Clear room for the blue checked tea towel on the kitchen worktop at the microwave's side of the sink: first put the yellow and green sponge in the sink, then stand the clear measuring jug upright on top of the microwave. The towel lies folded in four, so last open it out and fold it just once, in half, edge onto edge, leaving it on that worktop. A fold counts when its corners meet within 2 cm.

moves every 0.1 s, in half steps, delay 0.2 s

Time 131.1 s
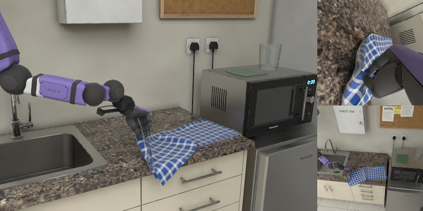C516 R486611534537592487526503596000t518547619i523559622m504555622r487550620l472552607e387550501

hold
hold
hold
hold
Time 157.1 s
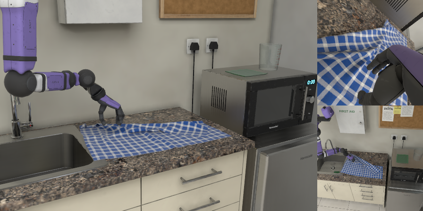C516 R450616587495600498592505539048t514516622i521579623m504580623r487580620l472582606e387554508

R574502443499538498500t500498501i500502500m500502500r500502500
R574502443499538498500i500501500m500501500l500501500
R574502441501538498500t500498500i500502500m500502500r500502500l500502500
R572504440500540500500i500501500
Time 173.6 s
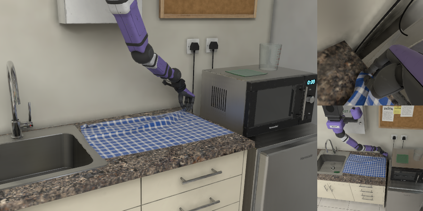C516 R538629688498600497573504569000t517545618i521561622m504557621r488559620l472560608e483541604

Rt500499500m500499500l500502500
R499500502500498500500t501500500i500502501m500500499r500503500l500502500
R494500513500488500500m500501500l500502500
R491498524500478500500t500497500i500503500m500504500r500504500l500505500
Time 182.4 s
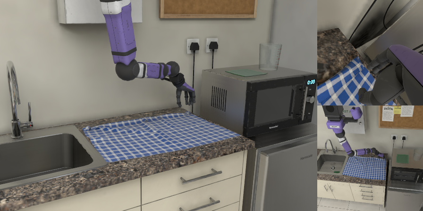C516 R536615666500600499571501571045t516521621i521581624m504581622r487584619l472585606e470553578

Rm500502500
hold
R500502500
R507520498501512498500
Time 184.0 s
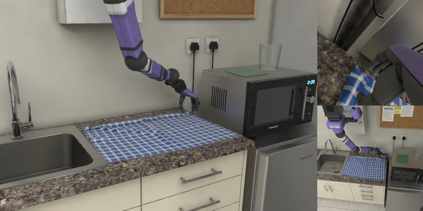C516 R542627675502600501588498547056t515512622i521583623m504583623r487584619l472585605e477547595

R500516500
hold
hold
hold
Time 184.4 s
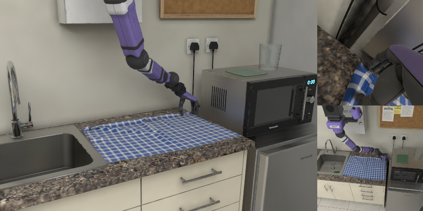C516 R542631675501600501588498548058t514511622i521583623m504584623r487584619l472586605e478546597

R497504495t501501500i500496500m500499500r500495500l500495501
R497502495t501511499i500491500m500497499r500493500l500493502
R495502496t500503500i500497500m500496500r500496500l500497501
R495502496t500502500i500497500m500495500r500497500l500498500
Rt500500501
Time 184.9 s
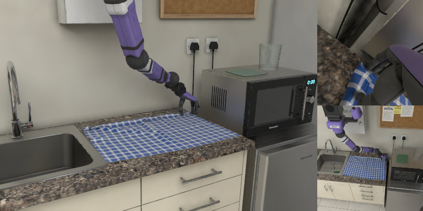C516 R542631675501600501588499548053t515513621i521580623m504583623r487581619l472582606e478546596

R495502496i500496501m500496501r500496500l500497501
R495502496t500501500i500497500m500496500l500497501
R495502496t500502500i500495500m500495500r500495500l500495501
R495502496t500502501m500496500
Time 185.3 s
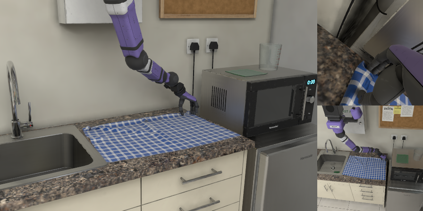C516 R541631675501600501588498547045t515517622i521577623m504578623r487577619l472579607e477547596

Rt500502501i500496500m500495500r500495500l501495500
R495502496t500503501i500497500m500496500
R495502496t500504500i500496500m500495500r500495500l500494500
R493502496t500504500i500496500m500495500r500495500
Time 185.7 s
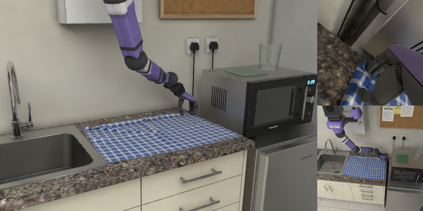C516 R541631674502600501588498547036t515521622i521572623m504573623r487572619l472574608e476547595

R495502496t499508500i500496500m500495500r500495500l500494500
R495502496t499504500i500495500m500495500r500495500
R495500496t500507500i500495500m500495500r500495500l500495500
R493500496t500505500i500494499m500495500r500495500
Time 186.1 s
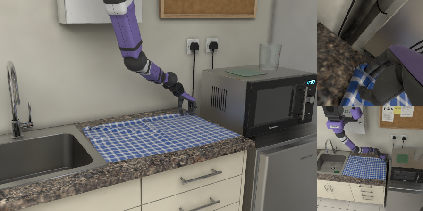C516 R540631674502600501588498547026t515526622i521567623m504566623r487566619l472568608e476547594

R495500496t500504500i500494499m500495500r500495500l500496500
R494498498t500504500m500495500r500495500l500496500
R494498498t500504500i500498500m500495500r500495500l500496500
R496498499t500504500i500497499m500495500r500495500l500497500
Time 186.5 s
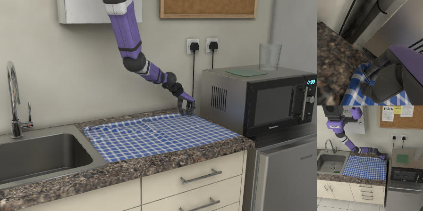C516 R538631673502600501588498548013t515532622i521561622m504560623r487560619l472563608e475548593

Rt500504500i500496499m500495500r500495500l500496500
Rt499504500m500495500r500495500l500496500
Rt499505500i500502501m500495500r500495500l500496499
Rt500506500i500499500m500494500r500495500l500495499
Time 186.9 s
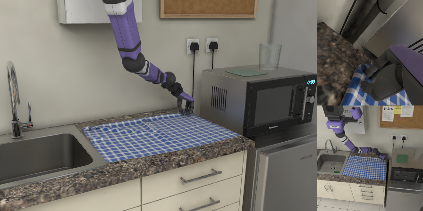C516 R538630673502600501588498548004t516537622i521557621m504554623r487554620l472558608e474548592

Rt500507499i500497499l500495499
Rt500508499l501500500
Rt500503499i500496499l500498500
Ri500502500
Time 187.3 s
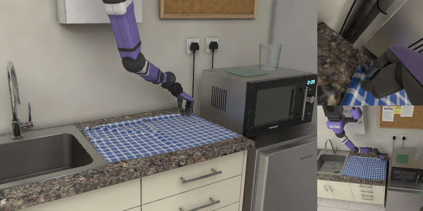C516 R538630673502600501588498548002t515538623i521557622m504552625r487548620l472552607e474548592

Rt500503498
R501490496i500496499
R503466490500498500500i500495499
R507446485
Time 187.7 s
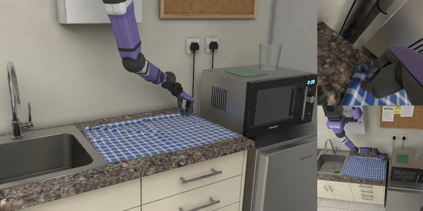C516 R538630673502600501588498548002t515537623i521559622m504551625r487547620l472550606e474548592

R510440482499496502500i500495499
R513442477
R516448467497498503500i500495498
R518454462496500505500i500495498
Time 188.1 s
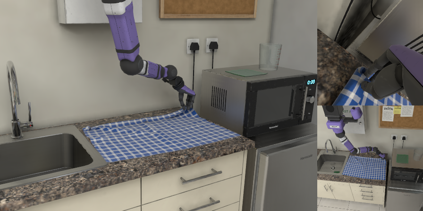C516 R539619669501600501587499549001t515536623i522555621m504551625r487547620l472550606e472550587

R520458460496502505500
R519468464496502505500i499502501
R510482480i499507502
Ri499505501
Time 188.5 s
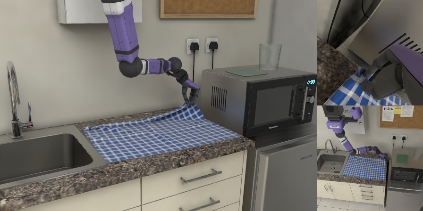C516 R543610661498600499587502549001t515535623i522553620m504551625r487547620l472550606e472552582

Ri500496499
Ri500497500
Ri500501501
Ri500496499
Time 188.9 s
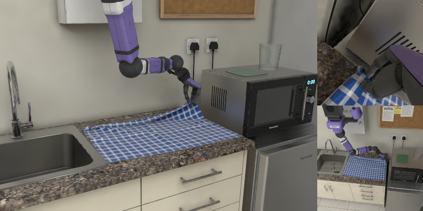C516 R543609660497600498587504549002t515536623i521557622m504550624r487547620l472550606e472552581

hold
hold
Ri500495498
Ri500495498
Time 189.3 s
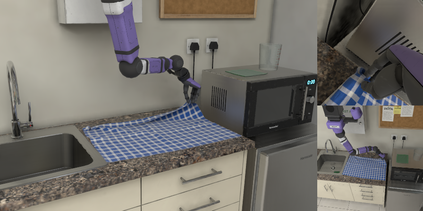C516 R543609660497600498587504549002t515536623i522555621m504550625r487547620l472550606e472552581

hold
Ri499505501
Ri499506502
hold
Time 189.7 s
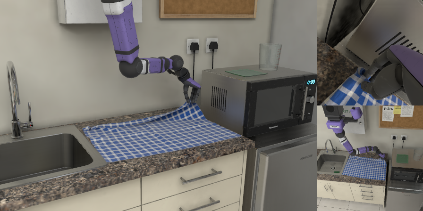C516 R543609660497600498587504549001t515536623i522554620m504551625r487547620l472550606e472552581

hold
Ri500498500
Ri500496499
Ri500495499
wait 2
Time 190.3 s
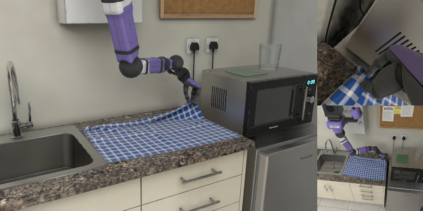C516 R543609660497600498587504549002t515537623i521558622m504550624r487547620l472550606e472552581

Ri500496499
Ri500495499
hold
Ri500495499
Ri500495498
R505494491502500499500
R517474465507498496500t500510497m500495498
R529458438510498495500t503527488i498489496m501490495
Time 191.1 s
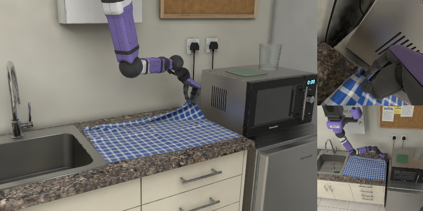C516 R543609660497600498587504549001t515536623i522553621m504551625r487547620l472550606e472552581

R536452423510498495500t506540476i498481491m502485491
R538456424508500494500t507544470i498477488m502484490
R541466420504502495500
R543478419501504496500t506542472i499478489
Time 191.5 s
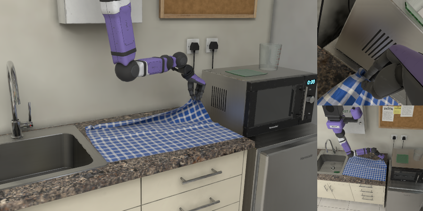C516 R549600648501600505586497550000t516538623i520552620m503550625r487547620l472550606e469554572

R545490420499504498500m501492496
R548500418496504499500m501493496
R551514421495504503500t507540472i498475488
R552524424492504506500
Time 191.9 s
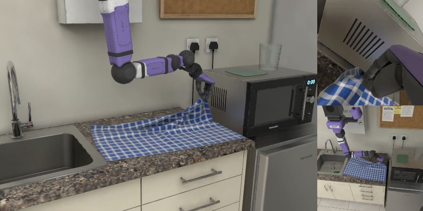C516 R558597631503600505588495548000t515541622i521554621m505542620r487547620l472550606e466555565

R551534428491502510500
R544536438493502510500t507541471
R526522462i497475487
R507508490498500501500
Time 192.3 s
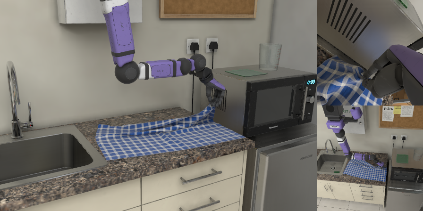C516 R568602616498600500589502546000t516541622i522554621m505542620r487547620l472550606e470555565

hold
hold
hold
R500500500
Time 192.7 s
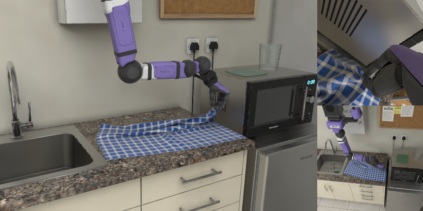C516 R570604613497600498589504546000t516542622i522555621m505542620r487547620l472550606e472554565

hold
hold
hold
hold
hold
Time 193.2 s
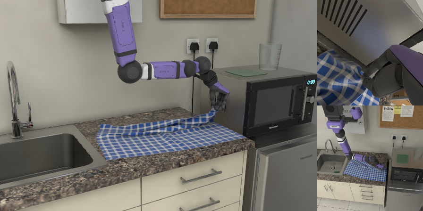C516 R570604613497600498589503546000t516542622i522555621m505542620r487547620l472550606e472554565

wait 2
R513514483500504500500
R527530464501506498500
R535538452501508498500
R535540454501508498500
